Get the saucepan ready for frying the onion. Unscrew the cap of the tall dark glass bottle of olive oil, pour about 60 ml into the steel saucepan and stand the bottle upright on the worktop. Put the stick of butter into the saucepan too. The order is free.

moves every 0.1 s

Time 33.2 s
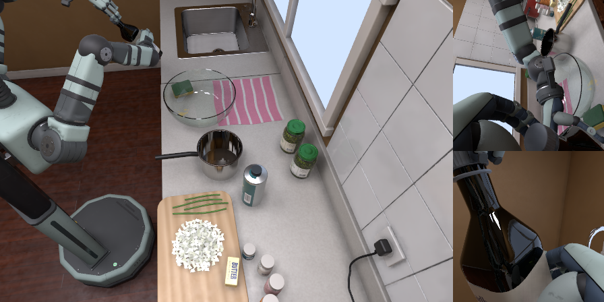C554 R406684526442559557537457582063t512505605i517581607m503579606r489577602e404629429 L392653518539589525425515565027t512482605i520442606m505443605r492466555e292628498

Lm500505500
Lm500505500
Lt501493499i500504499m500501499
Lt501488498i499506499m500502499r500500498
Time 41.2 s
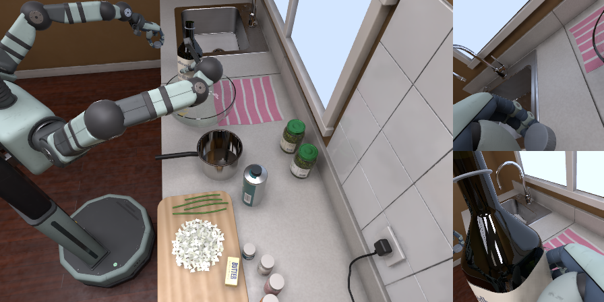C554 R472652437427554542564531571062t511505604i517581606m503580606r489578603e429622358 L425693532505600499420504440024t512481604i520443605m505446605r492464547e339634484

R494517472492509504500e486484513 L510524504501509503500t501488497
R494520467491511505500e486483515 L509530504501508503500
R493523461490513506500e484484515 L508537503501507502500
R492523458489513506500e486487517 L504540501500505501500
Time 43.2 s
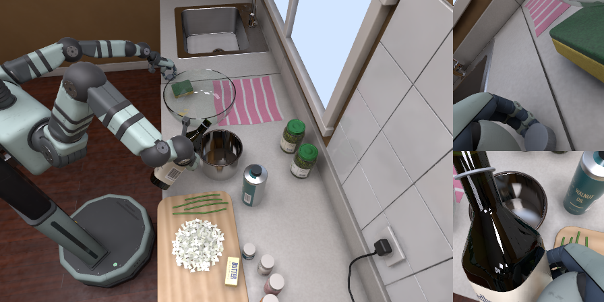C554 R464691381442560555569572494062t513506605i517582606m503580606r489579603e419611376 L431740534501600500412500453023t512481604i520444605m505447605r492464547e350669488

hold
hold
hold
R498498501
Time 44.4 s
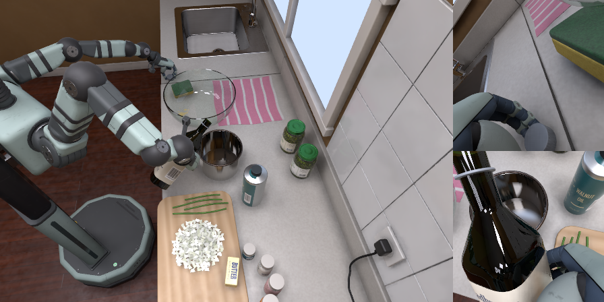C554 R464691381442560555569572494062t513506605i517582606m503580606r489579603e419611376 L431740534500600500412500453024t512482604i520444605m505446605r492464547e350669488

Li500499500
Lt500501500i500498500m500499500
Li500498500m500498500
Lt501505500i500494500m500494500
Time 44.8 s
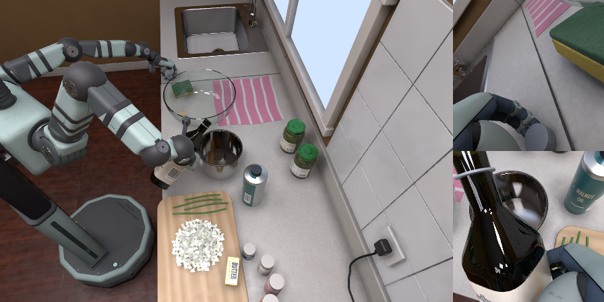C554 R464691381442560555569572494062t513506605i517582606m503580606r489579603e419611376 L431740534501600500412500453027t512483604i520442605m505445605r492464547e350669488

Lt501509500i500490500m500487500r500501504
Lt501514500i499485500m500486500
Lt501517499i499482499m500487500r500501504
Lt501517498i499481498m500490500r500501504
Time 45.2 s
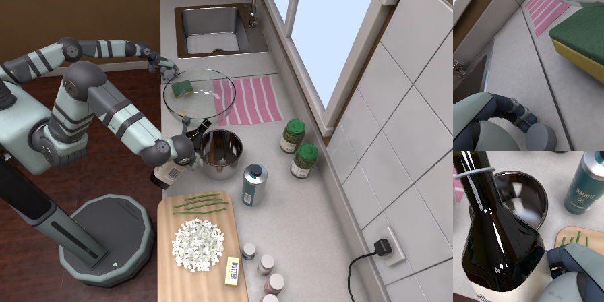C554 R464691381442560555569572494062t513506605i517582606m503580606r489579603e419611376 L431740534501600500412500453047t512492604i520432605m505433605r492465550e350669488

Lt501509499i499485498r500501504
Lt500499501i500497500m500494501r500501504
Lt499494501i501505501m500494500
Li501508502m500493501
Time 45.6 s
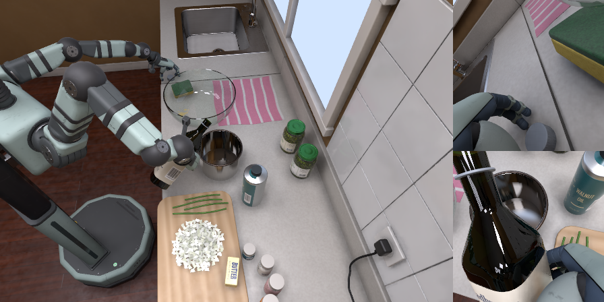C554 R464691381442560555569572494062t513506605i517582606m503580606r489579603e419611376 L431740534501600500412501453065t513501604i519419604m505427605r492466555e350669488

hold
Lt500498500m500495501
hold
L497500499
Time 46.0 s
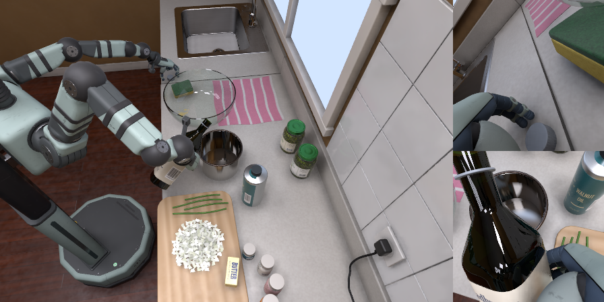C554 R464691381442560555569572494062t513506605i517582606m503580606r489579603e419611376 L431740534501600500412501453060t512497604i520424606m505424605r492466555e350669488

L497497499
L497492499
L497485499m499500500
L497476499m500503500
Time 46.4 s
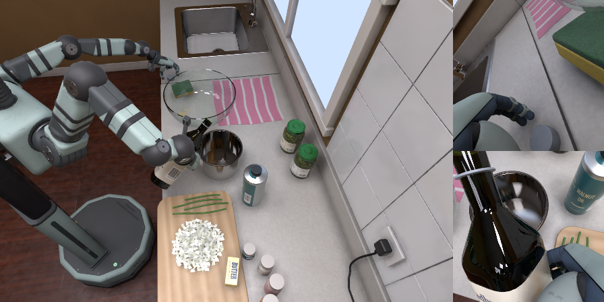C554 R464691381442560555569572493062t513506605i517582606m503580606r489579603e419611376 L431737534500600500412500453062t513497604i520424606m505421606r492466555e349666488

L497467499
R497498499499500501500 L497460497
R498499499 L498456492499500500500
R499500500498500502500 L499455485497499499500
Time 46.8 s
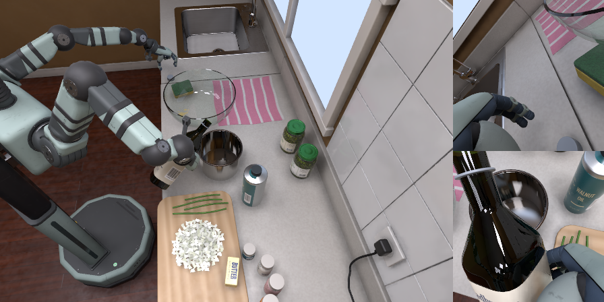C554 R464691381442560555569573493062t513506605i517582606m503580606r489579603e419611377 L431721533500600499412500453060t513497604i520424606m505424606r492466555e348654487

R499502500498500503500 L500455478496498497500
R499504499497500504500 L501457470494498497500
R499505499496500505500 L502459463493497496500
R498505499496500506500 L502461458492497495500
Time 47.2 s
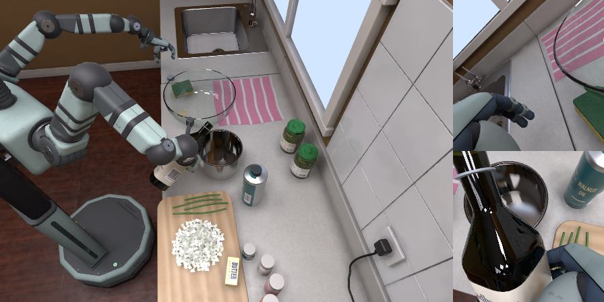C554 R464693381438559552564576490062t513506605i517582606m503580606r489579603e421613377 L433702520505599491414500450060t513497604i520424606m505424606r492466555e343639483

R498505499496500505500 L502463455491497495500
R498505499496500505500 L503463454491497496500
R498505499496500505500 L503463454491497496500
R498504499496500505500 L503464454491497495500e493484490
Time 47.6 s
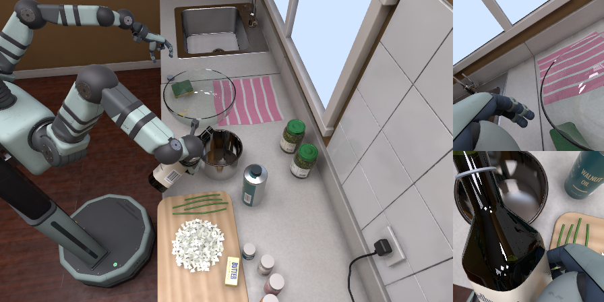C554 R464697381434557549559580486062t513506605i517582606m503580606r489579603e424615379 L435686500513597479416499445060t513497604i520424606m505424606r492466555e338627477

R497503498495500505500 L503465456492496495500e493486490
R496503498495500505500 L503465457492496495500
R496503499496500506500 L502466456492497496500
R497502499496500506500 L502467457492497496500
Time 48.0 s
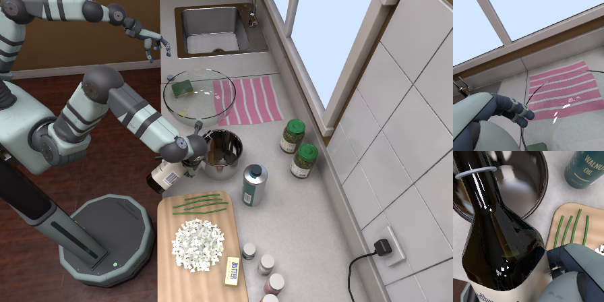C554 R463699380430555546552583481062t513506605i517582606m503580606r489579603e427617380 L437670480521592468419498441060t513497604i520424606m505424606r492466555e334620472

R497502498496500505500 L503468457492497495500
R497501498496500505500 L503469458492497495500
R497500499496500505500 L502469459492497496500
R497499500496500505500 L502469459492497496500
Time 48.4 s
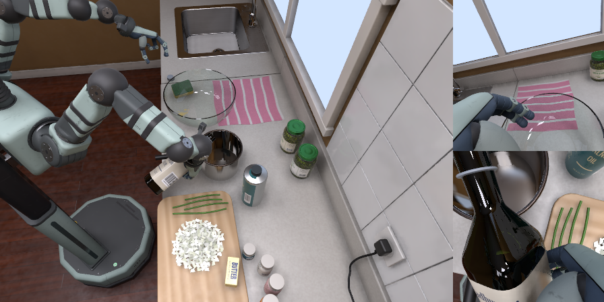C554 R463700380426552543546585476062t514506605i517582606m503580606r489579603e428618380 L440656461529586458422496437060t513497604i520424606m505424606r492466555e333616465

R497499499496500505500 L502470460493498495500
R497499499496500505500 L501473465493498496500
R497499499496500505500 L501478471494498497500
L500483478496498497500
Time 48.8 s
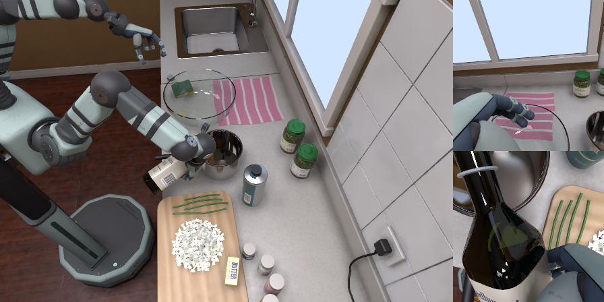C554 R462701379423549540541587472062t514506605i517582606m503580606r489579603e430620380 L441646446534580451424493435060t513497604i520424606m505424606r492466555e333613458

R498499500498500502500t502541489i499486502 L499488485498499498500
L498493492498500499500
hold
R498498500500500501500t502543486i500473499m500479497r500495500
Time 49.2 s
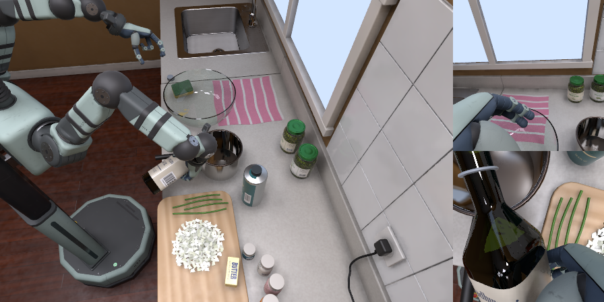C554 R462701379422548539539587470062t514507605i517583606m503581606r489579603e430620380 L442642441537578449425492435060t513497604i520424606m505424606r492466555e333613456

hold
hold
hold
R497497499
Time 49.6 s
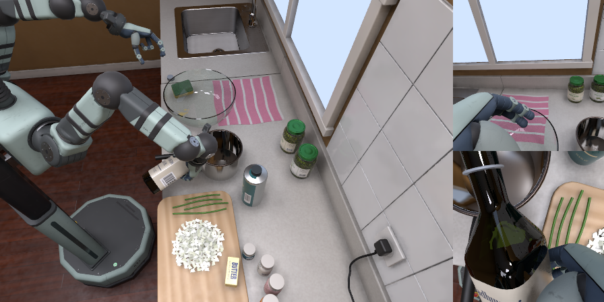C554 R462701379421548539538588470061t514507604i517582605m503581606r489580602e431620380 L442642441537578449425492435060t513497604i520424606m505424606r492466555e333613456

L496499501
Rt503544486i500473499m501477497
hold
hold
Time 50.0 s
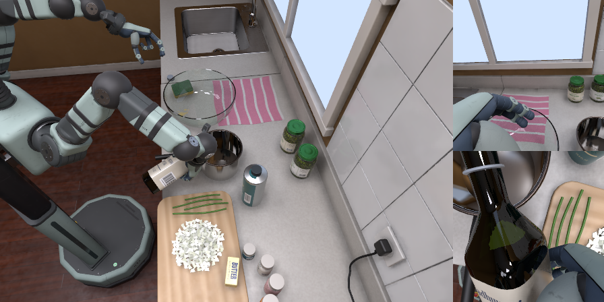C554 R462701379421548539538588470061t514507604i518582605m504581606r489580602e430620380 L442642441537578449425493435060t513497604i520424606m505424606r492466555e333613457

R498498499
hold
R498496499499500502500
R497495499498500503500
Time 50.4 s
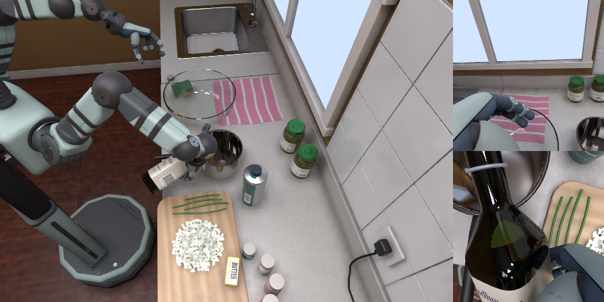C554 R462701379421547539537588470061t514507604i518582605m504581606r489580602e431620379 L442642441537578449425492435060t513497604i520424606m505424606r492466555e333613457

hold
hold
hold
R498497500498500502500
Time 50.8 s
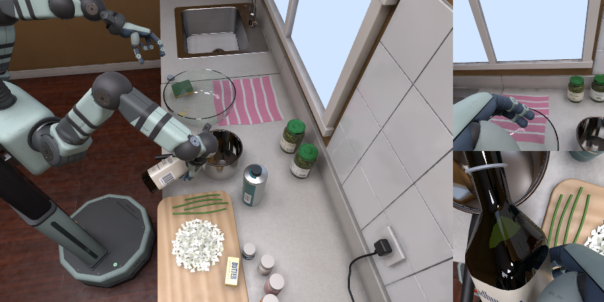C554 R462700379420546539536588469061t514507604i518582605m504581606r489580602e431620379 L442642441537578449425493435060t513497604i520424606m505424606r492466555e333613457

R498496500497500503500
R498496500
hold
hold
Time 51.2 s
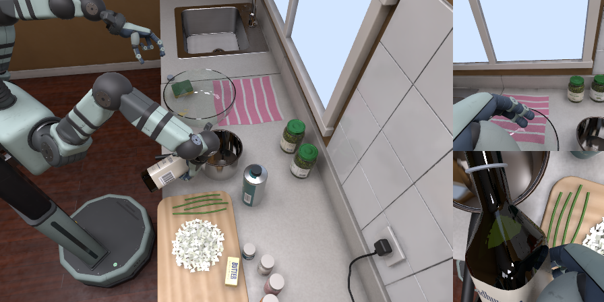C554 R462700379419545538534588467061t514507604i518582605m504581606r489580602e431620379 L442642441537578449425492435060t513497604i520424606m505424606r492466555e333613457

R498496499499500501500
R498495500498500503500
hold
hold
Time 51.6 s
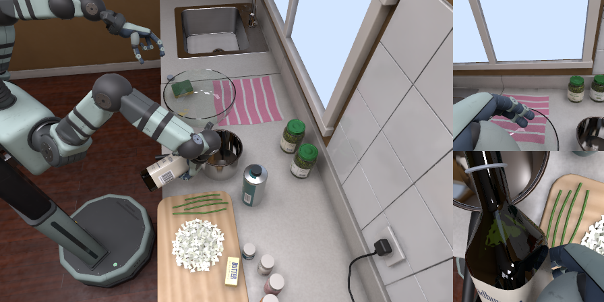C554 R462699379418544537532588465061t514507604i518582605m504581606r489580602e431621378 L442642441537578449425493435060t513497604i520424606m505424606r492466555e333613457

R498498499
hold
hold
R498497500499500501500
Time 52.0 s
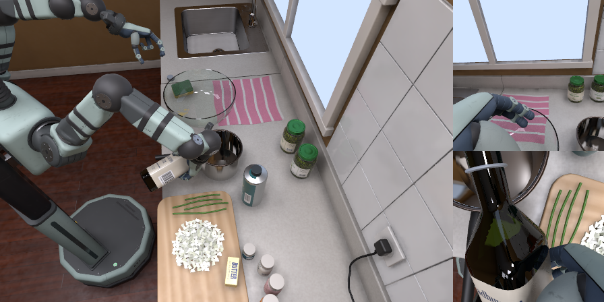C554 R462699379418544537532588465061t514507604i518582605m504581606r489580602e431621378 L442642441537578449425493435060t513497604i520424606m505424606r492466555e333613457

R498496500498500503500
hold
R498497499
hold
